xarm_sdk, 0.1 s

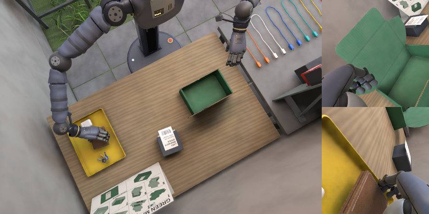R 489 -617 46, 49 -9 -87, 21 98 1, 85, tips 15 -1 125, 21 99 125, 4 100 125, -12 95 121, -28 96 106. L 465 185 223, 16 -9 -98, -85 50 -18, 68, tips 15 -5 124, 21 -88 125, 4 -88 125, -12 -88 122, -28 -89 109. Base. Camera 658 -304 1174, -14 7 -99, 48 88 0
right.set_servo_cartesian([488.5, -617.2, 46.5, 179.0, 29.9, 167.2])
right.set_gripper_position(754)
right.move_thumb(15.0, -0.7, 124.9)
right.move_index(21.2, 99.1, 125.5)
right.move_middle(3.9, 99.8, 125.2)
right.move_ring(-12.5, 95.3, 121.2)
right.move_little(-27.6, 95.7, 106.3)
left.set_servo_cartesian([465.0, 184.9, 222.7, -169.7, 0.2, -120.3])
left.set_gripper_position(600)
left.move_thumb(14.7, -5.4, 124.5)
left.move_index(21.1, -88.0, 125.2)
left.move_middle(3.8, -88.3, 125.2)
left.move_ring(-12.5, -88.4, 122.0)
left.move_little(-27.5, -89.5, 109.1)
base.move(0.0, 0.0, 0.0)

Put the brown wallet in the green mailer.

right.set_servo_cartesian([489.2, -615.2, 93.6, 178.9, 29.9, 167.2])
right.set_gripper_position(621)
right.move_thumb(15.8, 20.5, 125.7)
right.move_index(20.9, 86.5, 127.4)
right.move_middle(3.9, 93.7, 125.3)
right.move_ring(-12.5, 95.1, 121.3)
right.move_little(-27.8, 95.8, 106.3)
left.set_servo_cartesian([464.7, 185.3, 222.8, -169.7, 0.2, -120.3])
left.set_gripper_position(597)
left.move_thumb(14.7, -5.5, 124.5)
left.move_index(21.0, -88.2, 125.2)
left.move_middle(3.9, -88.6, 125.2)
left.move_ring(-12.4, -87.8, 121.9)
left.move_little(-27.1, -89.9, 109.3)
base.move(0.1, 0.0, 0.0)
